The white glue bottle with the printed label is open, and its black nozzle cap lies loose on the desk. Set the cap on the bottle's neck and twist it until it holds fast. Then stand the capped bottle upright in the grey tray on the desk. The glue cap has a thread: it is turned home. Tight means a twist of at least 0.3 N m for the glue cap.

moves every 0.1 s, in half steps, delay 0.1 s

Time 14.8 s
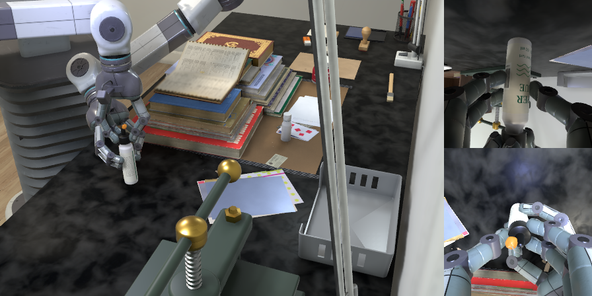C533 R452639486501600495402502518016t500483645i512517646m488515646e354579492 L451654487546551427585500553021t500519645i512480646m488480646e500583569

R497498502500502500500t500525487i500477489m500481492
R498498501502524499500t500528485i500475488m500479491
R497498499501552497500t500526487i500476489m500481492e505502501
R497498499502582496500t500520491i500481492m500486494
R497498499504602495500t500519492m500486495
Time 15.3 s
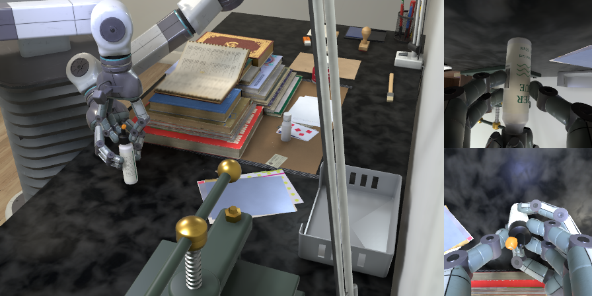C533 R452639486501600496413503550016t500483645i512517646m488515646e354580492 L451654487546550427585500553021t500519645i512480646m488480646e500583569

R497500499506614494500e501510502
R496500498504616495500t500521491m500485494
R495498499504616495500t500524489i500479491m500483493
R496500500504616495500t500527486i500476489m500481491e497512499
R496500500506616494500t500528485i500475488m500480491
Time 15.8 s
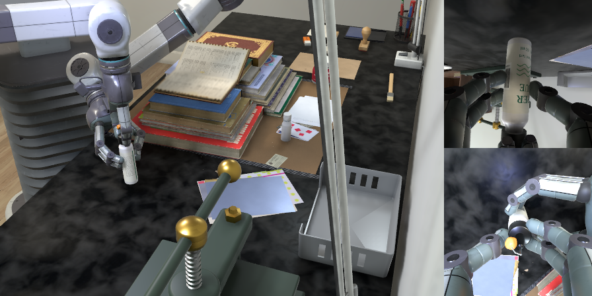C533 R451639485502600498489502599016t500483645i512517646m488515646e353582492 L451654487546550427585500553021t500519645i512480646m488480646e500583569

R496500500506616494500
R494498501506616494500e495510499
R495498503504614495500 Lt500473487i500525489m500524490
R495498503504616495500
R496500505506618494500t500525488i500477490m500482493e496514500
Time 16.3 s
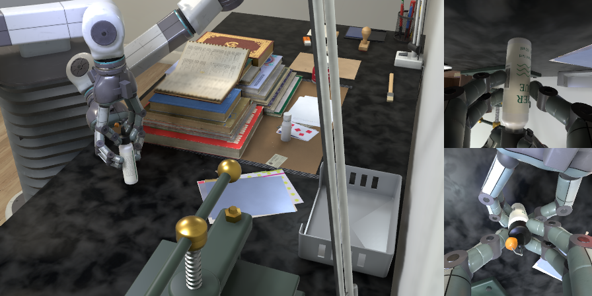C533 R451639485506600498580496560015t500484645i512517646m488515645e350585492 L451653487546550427585500553021t500519645i512480646m488481646e500583569

R498500504506616494500t500527486i500475489m500480492
R498500504504616495500m500480491
R496500505504614495500
R498500504506616494500e501514502
R498498504506616494500
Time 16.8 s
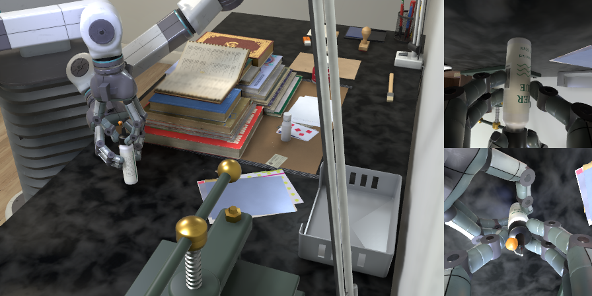C533 R450640486508600496587491451015t500484645i512517646m488515646e349589492 L451654487546550427585500553021t500519645i512481646m488481646e500583569

R499498505504614495500
R500498504504606495500
R500500504504596495500e510512506
R499500503504582495500
R499498503502566496500
